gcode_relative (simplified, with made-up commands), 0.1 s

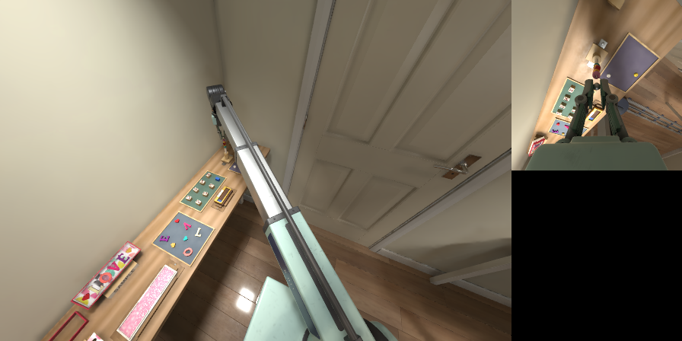R 644 684 1010, 0 0 -100, 54 -84 0, 11. Camera 27 203 1569, 61 28 -74, 42 -91 0

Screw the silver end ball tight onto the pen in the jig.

G91 G1 X1.4 Y1.7 Z0.0 A0.0 B0.0 C0.0 S7.6
